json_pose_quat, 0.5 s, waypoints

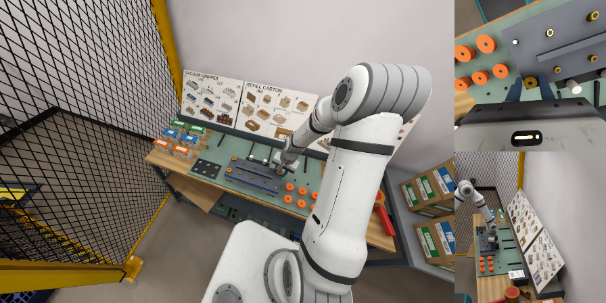R 477 124 881, 0 0 -100, 15 99 0, 35. Base. Camera -9 185 1573, 55 28 -79, 46 -89 0
{"arm": {"position": [0.477, 0.124, 0.881], "rotation": [0.002, 0.073, 0.997, -0.001], "gripper": 0.035}, "base": [0.000, 0.000, 0.000]}

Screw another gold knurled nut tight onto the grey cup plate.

{"arm": {"rotation": [-0.001, -0.477, 0.879, -0.002]}}
